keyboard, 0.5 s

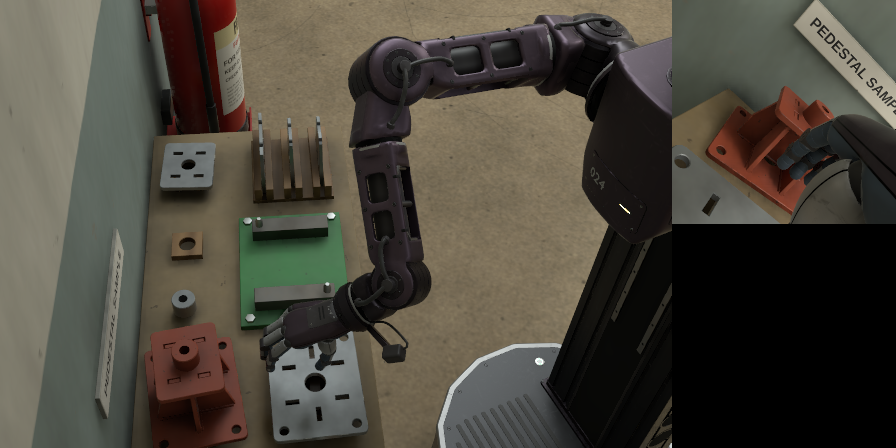R -44 999 608, -24 97 -3, -96 -24 -12, 56, tips 13 5 105, 18 74 106, 3 74 105, -10 75 102, -23 76 91. Base. Camera 1088, 1 76 65, 100 -1 0

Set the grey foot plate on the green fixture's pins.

> a9 f38
